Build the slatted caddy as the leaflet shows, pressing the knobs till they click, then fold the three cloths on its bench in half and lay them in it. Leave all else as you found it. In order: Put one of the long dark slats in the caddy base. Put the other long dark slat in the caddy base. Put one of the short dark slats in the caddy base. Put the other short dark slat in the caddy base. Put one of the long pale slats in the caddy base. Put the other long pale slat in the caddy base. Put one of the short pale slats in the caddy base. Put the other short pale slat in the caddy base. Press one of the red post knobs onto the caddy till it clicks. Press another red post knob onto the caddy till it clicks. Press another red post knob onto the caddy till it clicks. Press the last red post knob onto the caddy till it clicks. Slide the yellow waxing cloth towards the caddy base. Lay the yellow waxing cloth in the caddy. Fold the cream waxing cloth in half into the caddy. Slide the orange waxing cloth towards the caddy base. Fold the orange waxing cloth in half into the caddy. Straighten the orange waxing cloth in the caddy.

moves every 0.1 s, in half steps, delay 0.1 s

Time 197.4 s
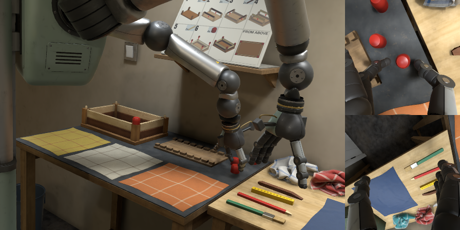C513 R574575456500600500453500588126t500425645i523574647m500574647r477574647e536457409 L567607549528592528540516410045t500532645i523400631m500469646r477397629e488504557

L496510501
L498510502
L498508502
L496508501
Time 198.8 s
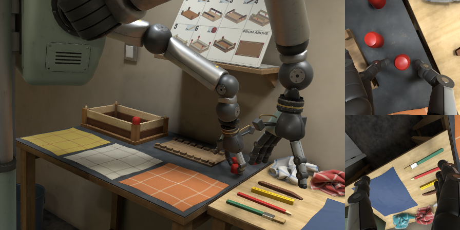C513 R574575456500600500453500588126t500425645i523574647m500574647r477574647e536457409 L567610549528592526541513410044t500531645i523399631m500469646r477397629e488506559

Lt500495500m500504501
Lt500495500m500504501
Lt500495500m500504500
Lt500495500m500506500
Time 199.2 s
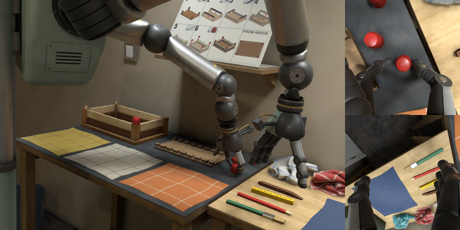C513 R574575456500600500453500588126t500425645i523574647m500574647r477574647e536457409 L567610549529593524541510409036t500527645i523398629m500473647r477397629e487506560

Lt500495500m500506500
Lt500495500m500505500
Lt500494498i500501501m500510497
Lt500482492i500505504m500528487r500503503
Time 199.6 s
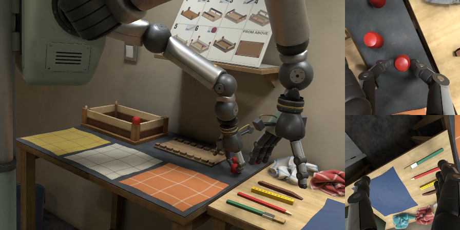C513 R574575456500600500453500588126t500425645i523574647m500574647r477574647e536457409 L567610549529593524541510409028t500523645i523398629m500477647r477397629e487506560

Lt500471485i500506505m500543474r500506505
Lt500468483i500506505m500546471r500508506
Li500506505r500507505
Li500506505r500506505
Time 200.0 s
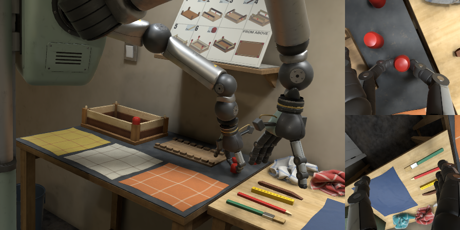C513 R574575456500600500453500588126t500425645i523574647m500574647r477574647e536457409 L567610549529593524541510409023t500520644i523404635m500479646r477405635e487506560

Li500507505r500507504
L496494501t500470485i500507504r500507504
L494476499i500506504r500504503
L492456498i500506504
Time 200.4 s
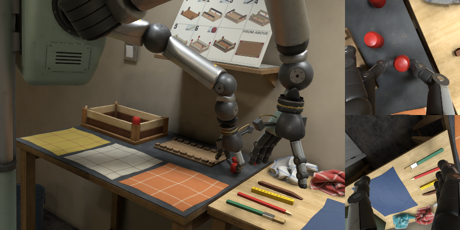C513 R574575456500600500453500588126t500425645i523574647m500574647r477574647e536457409 L567608549529593524541510409023t500520644i523412640m500479646r477415642e488504561

L486446497500498500500i500507504
L480446499i500503502
L467452503500496500500
L454462512500492500500i500501500
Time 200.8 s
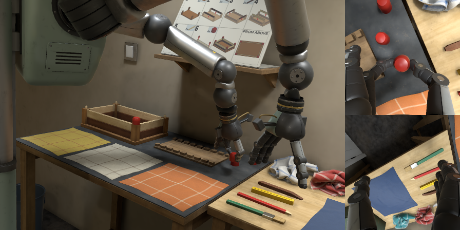C513 R574575456500600500453500588126t500425645i523574647m500574647r477574647e536457409 L563597549529593524543510410023t500520644i523416643m500479646r477411640e487496568

L440468519500492500500i500500499
L431474525500494502500
L421476531500494502500i500502501
L416478536500492500500i500505502
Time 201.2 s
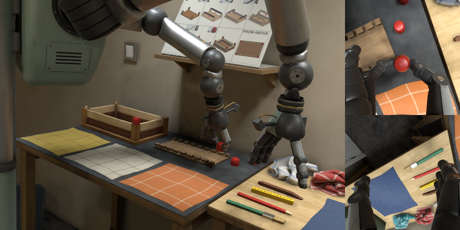C513 R574575456500600500453500588126t500425645i523574647m500574647r477574647e536457409 L549591554528593526547510412023t500520644i523417643m500479646r477411640e482491581

L411480541500492500500
L415482542500494502500
L416484544502492502500e467464544
L420484545502492502500e466458540
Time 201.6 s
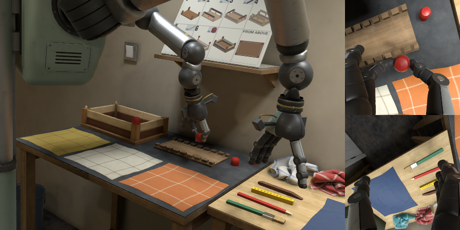C513 R574575456500600500453500588126t500425645i523574647m500574647r477574647e536457409 L530588563526592528552511415023t500520644i523422645m500479646r477411640e473485595

L428484545500494502500
L434484547500494500500
L436484549500494500500
L438484549500494502500
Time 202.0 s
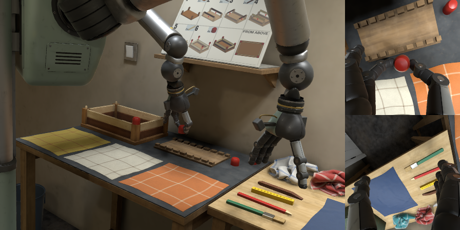C513 R574575456500600500453500588126t500425645i523574647m500574647r477574647e536457409 L515584573525593529556511418023t500520644i523422645m500479646r477411640e462480605

L439484550500494502500
L439484550502494500500
L439484550502494500500
L439484552500494500500e434488538
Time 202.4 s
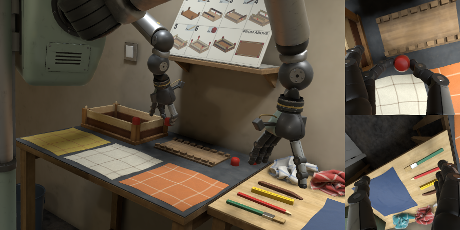C513 R574575456500600500453500588126t500425645i523574647m500574647r477574647e536457409 L502581585523592530560511420023t500520644i523422645m500479646r477411640e449478615

L439486552500494500500e430488535
L439488552500494500500
L439490552500494502500
L439490552500494502500
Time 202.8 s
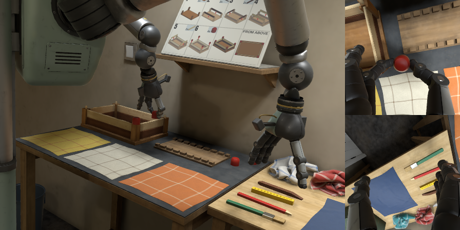C513 R574575456500600500453500588126t500425645i523574647m500574647r477574647e536457409 L491578595522593531563511423023t500520644i523422645m500479646r477411640e437476621

L436494549500494500500
L438494547502494500500
L436496545502494500500
L436498545500492500500
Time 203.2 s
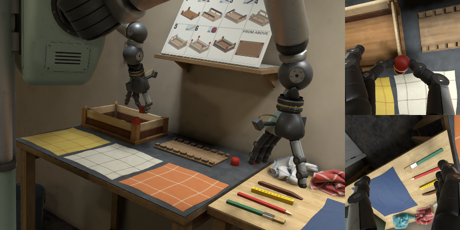C513 R573574456500600500453500588126t500425645i523574647m500574647r477574647e536457409 L476577607520592532566512426023t500520644i523422645m500479646r477411640e412479627

L433500544500492500500
L433500542502492500500
L433500540502492500500
L433500540500492500500
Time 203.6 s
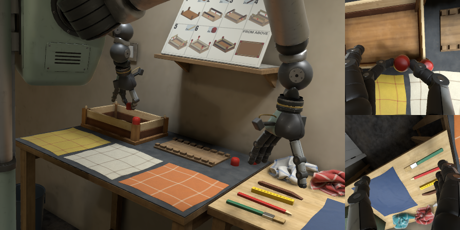C513 R573574457500600500453500588126t500425645i523574647m500574647r477574647e536457409 L463577616518592534570512430023t500520644i523422645m500479646r477411640e395483628

L431500540500492500500
L430500539500492500500
L432502538502492500500
L432502538502492500500
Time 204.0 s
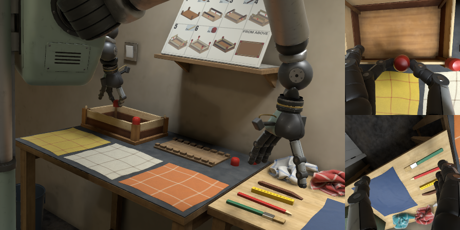C513 R573574457500600500453500588126t500425645i523574647m500574647r477574647e536457409 L448578625516592535574512434023t500520644i523422645m500479646r477411640e372490622

L430502539500492502500e420520457
L431502540500492500500e429510453
L433502540502492500500e436506455
L433502540502492500500
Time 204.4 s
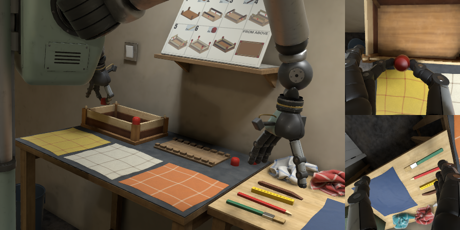C513 R573574457500600500453500588126t500425645i523574647m500574647r477574647e536457409 L433578634513592536578512439023t500520644i523422645m500479646r477411640e354495612

L435506541
L437514541
L445518537
L450520532e473512467
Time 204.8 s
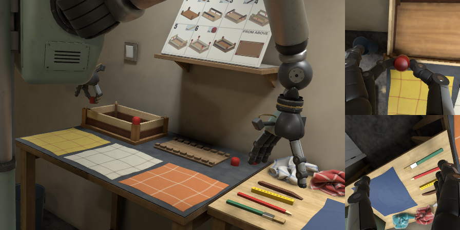C513 R573574457500600500453500588126t500425645i523574647m500574647r477574647e536457409 L418581645512592536580513441023t500520644i523422645m500479646r477411640e339497599

L462518524e481516475
L474512517e489508485
L486504509
hold
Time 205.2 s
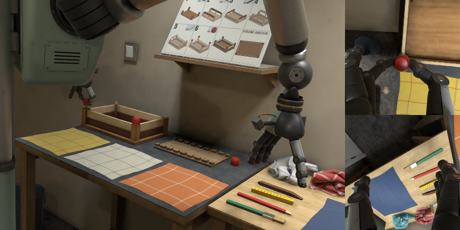C513 R573574457500600500453500588126t500425645i523574647m500574647r477574647e536457409 L411585649512592536580513441023t500520644i523422645m500479646r477411640e336499595

hold
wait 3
L501498496
L501498494
hold
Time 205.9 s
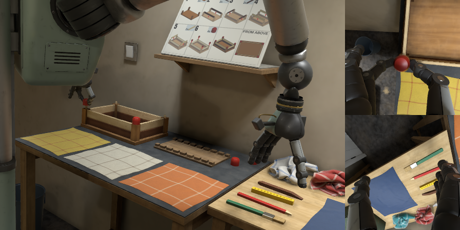C513 R573574457500600500453500588126t500425645i523574647m500574647r477574647e536457409 L412584649512592537580513441023t500520644i523422645m500479646r477411640e336499595

hold
hold
L498500500
L498502500
L498504500
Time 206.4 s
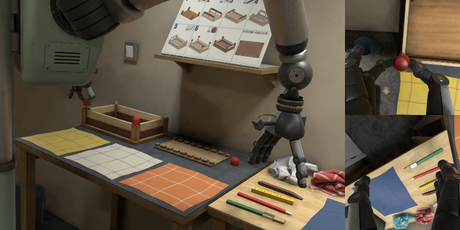C513 R573574457500600500453500588126t500425645i523574647m500574647r477574647e536457409 L412585649512592537580513441023t500520644i523422645m500479646r477411640e336499595

L498504502500500498500
L498506500
L497506497
L498504500
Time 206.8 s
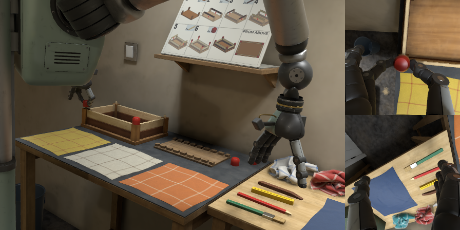C513 R573574457500600500453500588126t500425645i523574647m500574647r477574647e536457409 L411586649513592537580512441023t500520644i523422645m500479646r477411640e336499595

L498504500
L498506498
L498506498
L498506498m500546470
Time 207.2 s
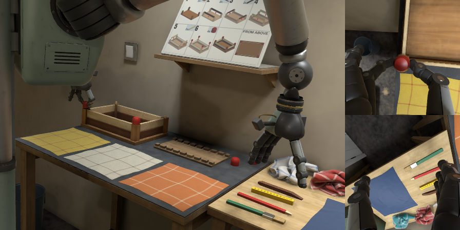C513 R573574457500600500453500588126t500425645i523574647m500574647r477574647e536457409 L411588649513592537580512441023t500520644i523422645m500479646r477411640e336499595

L498506498
L498504498
L498508498
hold
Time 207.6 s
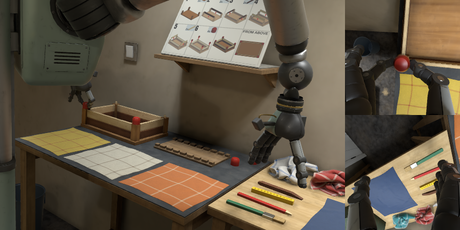C513 R573574456500600500453500588126t500425645i523574647m500574647r477574647e536457409 L411589649513592537580513441023t500520644i523422645m500479646r477411640e336499595

L498498500500500500500
hold
hold
hold
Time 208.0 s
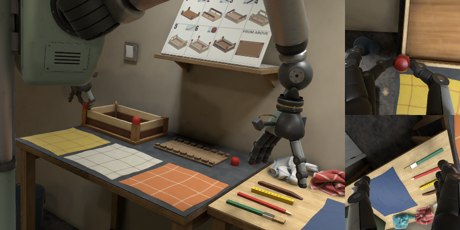C513 R573574457500600500453500588126t500425645i523574647m500574647r477574647e536457409 L411589649513592537580512441023t500520644i523422645m500479646r477411640e336499595

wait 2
L498498498
L498500498
hold
L498502498
L498504498
hold
L498506500
hold
L498508498
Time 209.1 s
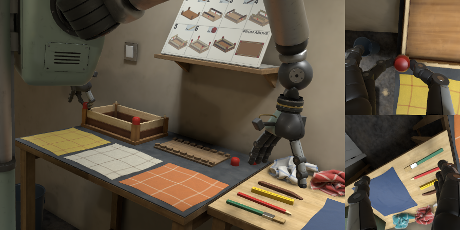C513 R573574456500600500453500588126t500425645i523574647m500574647r477574647e536457409 L411589649513592537580513441023t500520644i523422645m500479646r477411640e336499595

L498510500
hold
L496512499
hold
L496514499
L496516499
Lt500470485m500546473
L496516499
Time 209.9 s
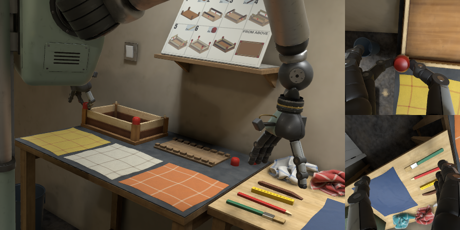C513 R573575456500600500453500588126t500425645i523574647m500574647r477574647e536457409 L412589649513592538580513441023t500519643i523422645m500478646r477411640e336499595

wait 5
L496514499
L496510499
L496506499
L496502499
L496500499
L498496500
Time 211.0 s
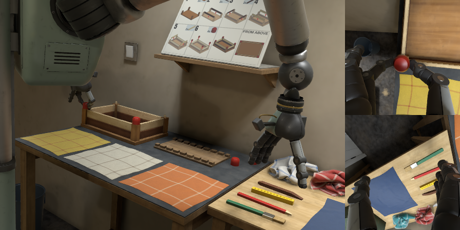C513 R574575456500600500453500588126t500425645i523574647m500574647r477574647e536457409 L412589649513592537580513441023t500520644i523422645m500479646r477411640e336499595

hold
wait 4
Lt500484494m500526490
L498500498t500499500m500501500
Lt500501500m500499500
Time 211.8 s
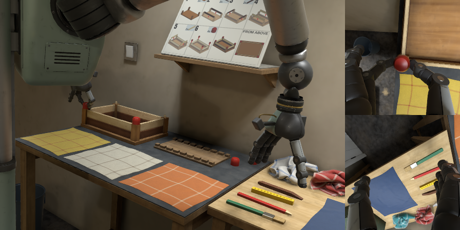C513 R573574457500600500453500588126t500425645i523574647m500574647r477574647e536457409 L412589649513592537580513441024t500520644i523422645m500479646r477411640e336498595

hold
Lt500500499
L498500500t500501500m500500499
Lt500505500i500498499m500496500r500499499
Lt500510500i500488494m500492500r500493495
